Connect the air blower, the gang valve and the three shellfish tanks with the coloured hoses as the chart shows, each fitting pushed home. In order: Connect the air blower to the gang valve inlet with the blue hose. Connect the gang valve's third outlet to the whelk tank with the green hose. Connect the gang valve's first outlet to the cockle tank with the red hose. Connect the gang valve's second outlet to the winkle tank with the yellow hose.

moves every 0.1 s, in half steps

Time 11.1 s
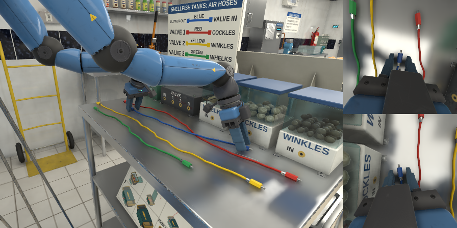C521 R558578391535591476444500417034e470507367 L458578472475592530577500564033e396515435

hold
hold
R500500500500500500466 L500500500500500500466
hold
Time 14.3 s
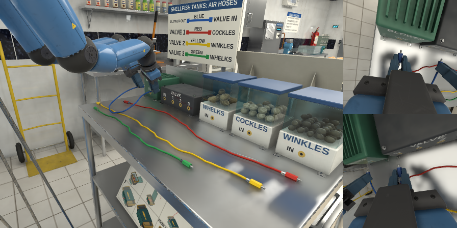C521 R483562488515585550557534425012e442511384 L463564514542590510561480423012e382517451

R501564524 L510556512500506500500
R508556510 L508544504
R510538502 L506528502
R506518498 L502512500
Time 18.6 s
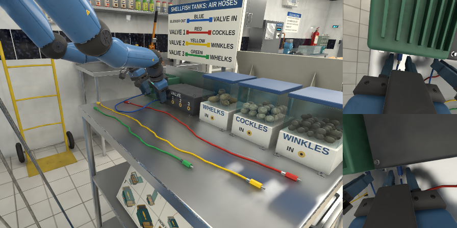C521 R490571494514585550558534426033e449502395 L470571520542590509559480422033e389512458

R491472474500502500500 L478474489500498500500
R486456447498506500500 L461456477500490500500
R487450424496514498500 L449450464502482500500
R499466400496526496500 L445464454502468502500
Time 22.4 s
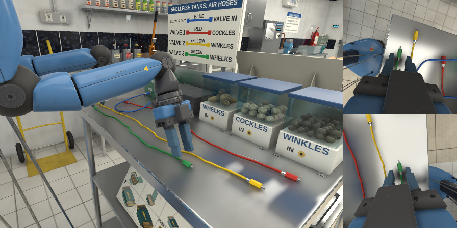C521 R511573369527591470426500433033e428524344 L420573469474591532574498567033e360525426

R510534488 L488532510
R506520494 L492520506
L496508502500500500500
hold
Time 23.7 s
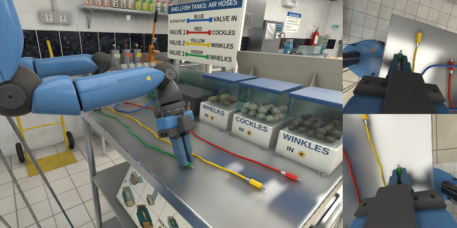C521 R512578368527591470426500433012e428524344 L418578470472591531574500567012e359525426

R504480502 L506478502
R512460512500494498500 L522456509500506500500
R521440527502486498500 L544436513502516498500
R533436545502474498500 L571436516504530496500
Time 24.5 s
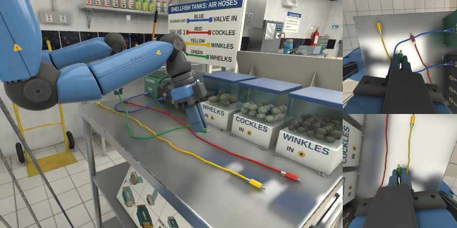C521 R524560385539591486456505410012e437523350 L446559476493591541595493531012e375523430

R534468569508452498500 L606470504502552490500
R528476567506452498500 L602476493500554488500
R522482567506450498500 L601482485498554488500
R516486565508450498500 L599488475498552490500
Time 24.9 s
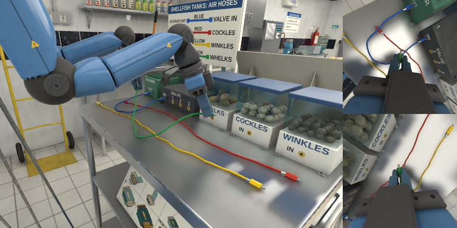C521 R531554400541591505492510401012e443521354 L469554475516590540599486492012e384520432

R510492562508452500500 L595494467498552490500
R504500560508452500500 L591500459496554490500
R496504560508452502500 L588504451494554490500
R492510558508452502500 L584508445494552490500
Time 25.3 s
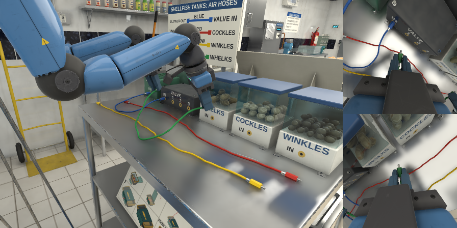C521 R532554414535590525528515405012e447520356 L489554466536589528586479454012e392517433

R492516556506452502500 L582510443492552490500
R494526552506458502500 L576522448492548492500
R498538546506464502500 L565536458494540494500
R503552532504476502500 L549552476496528496500
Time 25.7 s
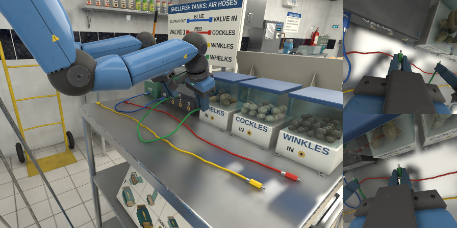C521 R530560426523589538557519420012e451518359 L506559455547588509564473428012e400513434

R507560520502490502500 L530564493496514498500
R508554510500498500500 L516560503
R506538504 L506546504
R502520502 L500526504
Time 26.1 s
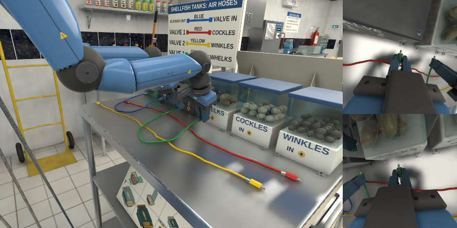C521 R532571429521589540561520423012e454517361 L511571455549587505559471425012e405510435

R500506500500500500500 L498512502
L498502500500500500500
hold
hold
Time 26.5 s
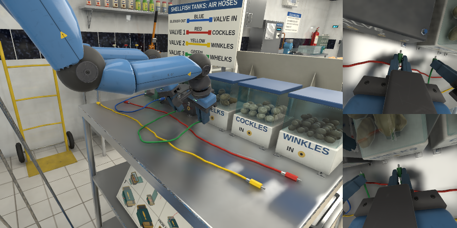C521 R532572429521589540561520423012e454517361 L511572455549587505559471425012e405510436

L500500500
hold
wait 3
R506500504 L506498506500502500500
R512500510 L514498510
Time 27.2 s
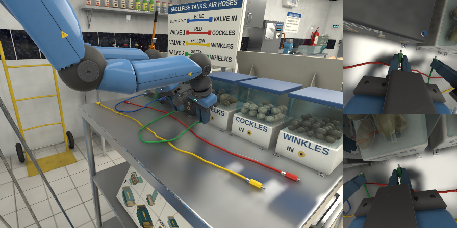C521 R533572429521589540561520423012e454516361 L512572456549587504559471424012e406509436

R516498513 L518498513
R516500513 L516500513
R516500513 L516498513
R514498512 L514498510
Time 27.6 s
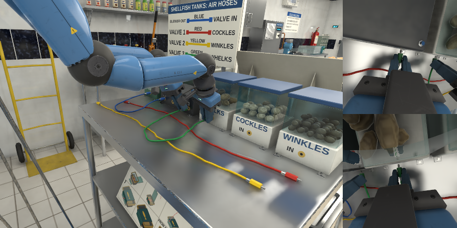C521 R537572432520590540561520423012e458514364 L516572459549587504559471424012e410506438

R514498510 L516498513
R518498513 L516498513
R522498515500502498500 L519498517
R523498517 L523498519
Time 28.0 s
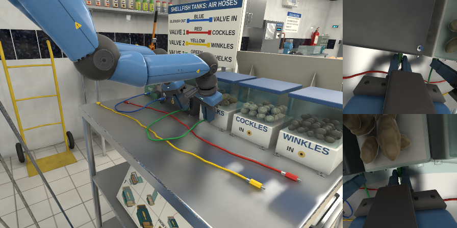C521 R538572434520590539560520423012e462512366 L517572460548588504558471424012e415502440

R523498517 L521498517
hold
R512498506 L510498508
R506498502 L504498504
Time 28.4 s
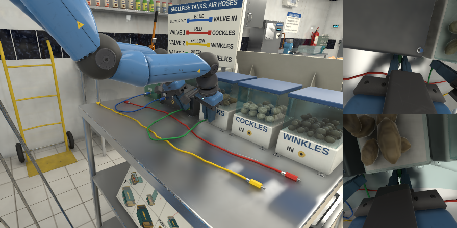C521 R539572434520590539560520423012e462511367 L518572460548588504558471424012e416501440

R500498498 L500498500
R498498496 L496498498
R498498498 L496498498
R498498498
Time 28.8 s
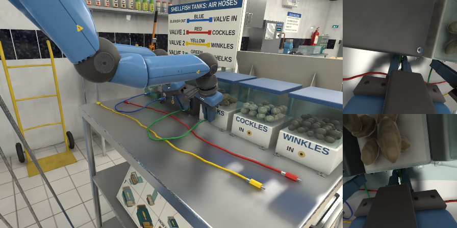C521 R539572434521590539560520423012e460513366 L518572460549587504558471424012e413503439

hold
hold
R498498498500500500521 L496498498500500500521
hold
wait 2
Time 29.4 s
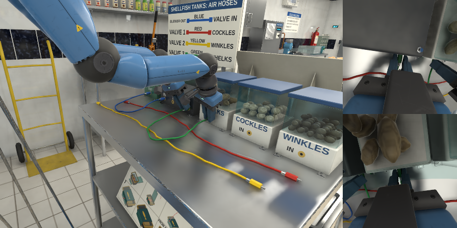C521 R538572434521590539560520423019e460513366 L518572460549587504558471424023e413503439

hold
hold
R498496498 L496494500
R494490494 L488484498
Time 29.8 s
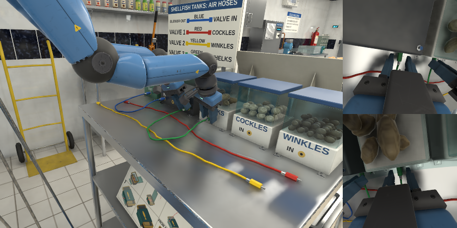C521 R538572433521590539560520423033e460513365 L517571460549587504558471424033e412504439

R489476484 L470468497500494500500
R483460469500502500500 L444452500502484502500
R490454452498512498500 L430454510504472504500
R504460432496526498500 L431472524504458504500
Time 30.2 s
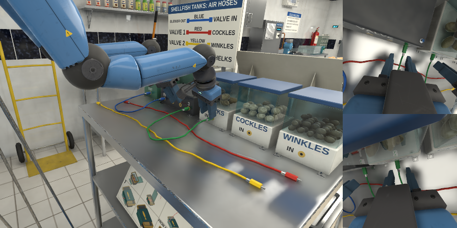C521 R536565427523590538557519420033e455516361 L506563461547588511567473431033e401512436

R523476425496536498500 L439490536506450506500
R536494429496542498500 L445502540506448508500
R544506433494542498500 L449508540504446508500
R544508435494542498500 L449508540502446508500
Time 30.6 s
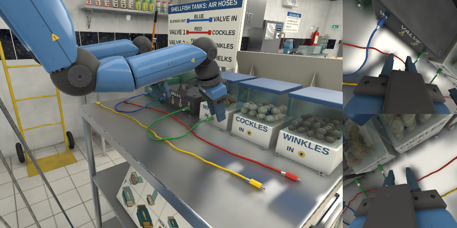C521 R543562411534590527532516406033e453518357 L493562469534589530590478461033e396515434

R542506435494542500500 L447504540502446508500
R540504433494542500500 L443504538502448510500
R540504431492544500500 L443506536502448510500
R540506431492544500500 L445504534502448508500
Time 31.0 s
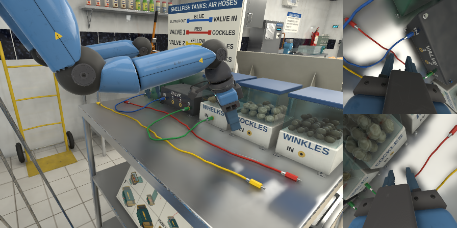C521 R552563396540591510500511401033e456517356 L481564477514590540599484500033e396515435

R538506433494542500500 L447504534500448508500
R538506433494542500500 L447506534498448508500
R538506433494542502500 L445506532498448508500
R538504433494542502500 L443506532496448508500
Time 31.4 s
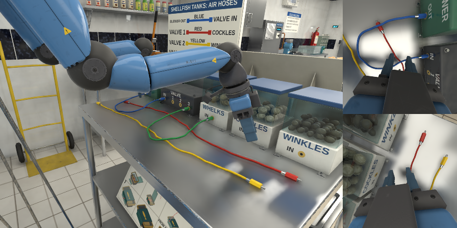C521 R561565382540591493468507406033e463514356 L469565485493591541592490538033e397514437

R536504433494542502500 L445504532496448508500
R534504433494542502500 L447504530496448508500
R532504439494540502500 L449504526496450508500
R528504447496534504500 L453504524494454506500
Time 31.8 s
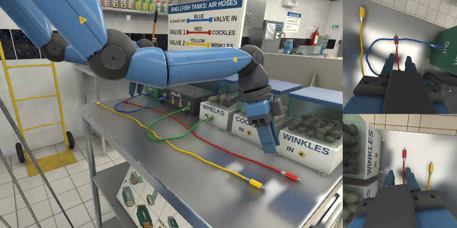C521 R568566367534591477440502420033e473508356 L458566491474591531570496571033e399512443

R521502459498526502500 L461502521496462504500
R513500472498518502500 L474502513498474502500
R504500486498510500500 L486500506498486502500
R502498494 L494498502
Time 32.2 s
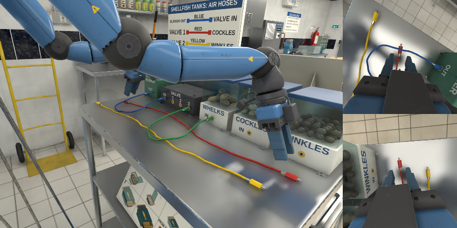C521 R572567361529591471429500430033e479504356 L451567494466592522553500585033e400511446

R500500498500500500500
R500498500 L500500500
hold
hold
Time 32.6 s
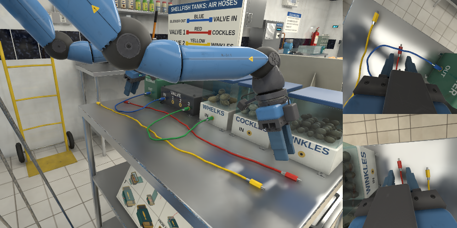C521 R572567360528591471428500430033e479504356 L451567494466591521553500585033e400510447

R500506498 L506510496
R504514496 L512522492500500498500
R508526492 L508536496
R512534490500502500500 L498546502
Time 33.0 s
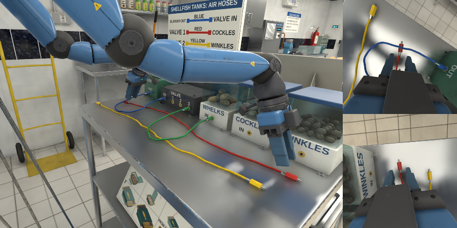C521 R573571359528591471428500430033e480503356 L453573494466592521553500585033e401510447

R512536488 L486542510
R510532490 L477530515
R506524492 L473514515
R504514494 L476504513
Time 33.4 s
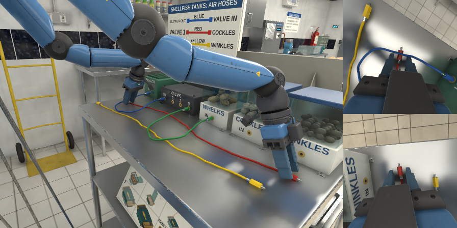C521 R575578357528591471428500431033e485498356 L448578497467592521553500585033e399511447

R502506496 L486498508
hold
hold
hold
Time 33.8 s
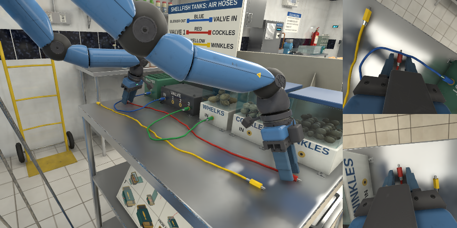C521 R576578357528591471428500431033e486497356 L447578497467592522553500585033e397512447

R500500500500500500466 L500500500500500500466
R498498500
hold
hold
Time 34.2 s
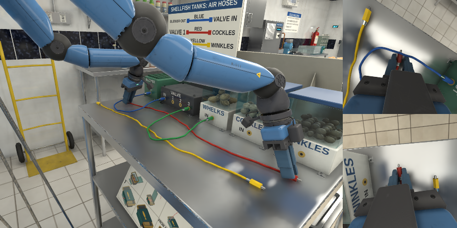C521 R576578357528591471428500431013e486497356 L447578497467592522553500584014e398512447

hold
R500500500
R500498500 L500498500
R500490500 L506486498
R500478502500498500500 L512472496500502500500
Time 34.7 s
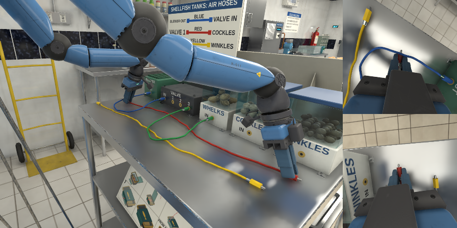C521 R576577357528591471428500431012e486498356 L448577497467592522553500585012e398511447

R498458506500492500500 L526450493500514500500
R494442510500484502500 L538434491502528500500
R487438518498472502500 L540438489502542498500
R483444525498462502500 L536452489502550498500
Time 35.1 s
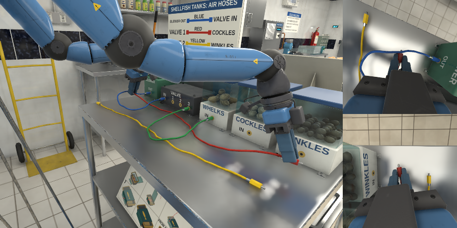C521 R574566359531591474437499422012e479504355 L455565496472592528569498572012e399511445

R481456529498456502500 L534462491502552498500
R481464529498456500500 L534468491500552496500
R481468529498456500500 L534472489500552496500
R481472531498456502500 L536476487502552496500
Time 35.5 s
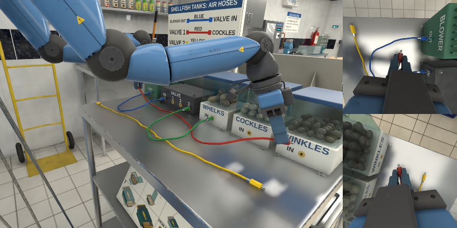C521 R570558366538591484466498406012e471510354 L463558493488592537592496540012e397513442

R479478533498456502500 L537478483502552496500
R477484535498456500500 L537482481500552498500
R479488539498458500500 L537488481500552498500
R477492543498458500500 L539490479498552496500
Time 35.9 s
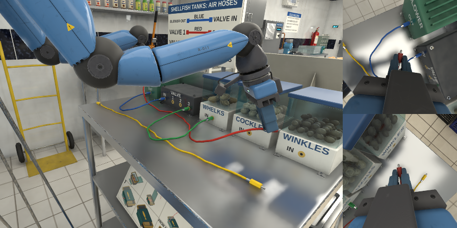C521 R565554374541591496499496400012e466513353 L471554490505592540600494501012e395515439

R474496545498456500500 L541496475498552496500
R474502545498456500500 L541500473498552496500
R474506549498456500500 L539504471498552496500
R472510549498456500500 L539506469498552496500
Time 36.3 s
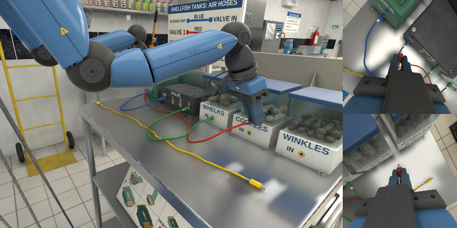C521 R560554384540591508532494406012e462515354 L480554484522592533592491462012e393516438

R474518547498458500500 L541510467498552496500
R478524547500462500500 L541516469496550496500
R487536540500470500500 L539528473496546498500
R495548530500478498500 L537540479498540498500
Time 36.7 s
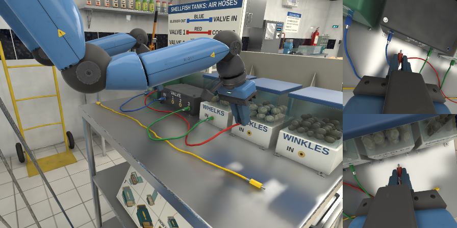C521 R555560394537591518557493419012e460516355 L489558477535592521571489430012e394515439

R501554520 L528554491498526498500
R506554512500496500500 L520562501498514498500
R508542506 L512552504
R506526504 L506536504
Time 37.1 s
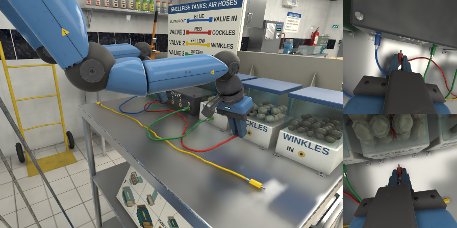C521 R556571397536591520562492422012e461515356 L494570477538591515561488422012e397514440

R502510502 L502518502
R498502500
hold
hold
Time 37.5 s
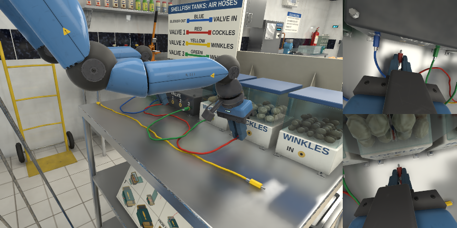C521 R556572398536591520562492422012e461515356 L494572477538591515561487422012e397513440

hold
hold
hold
R508498502 L506498504502500502500
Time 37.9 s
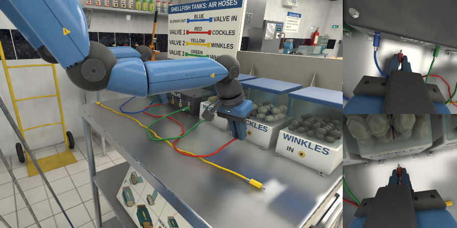C521 R556572398536591520562492422012e461515356 L494572477538591515561487422012e397513440

R514498506500502500500 L512498510
R518498511 L516498513
R518498513 L516500513
R516498513 L516500513
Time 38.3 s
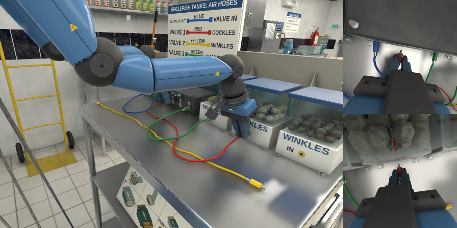C521 R560572400536591519561492421012e465512358 L497572479537592516561489422012e401511442

R514500512 L516498513
R514498512 L516498513
R518498513 L516498513
R521498517 L519498517
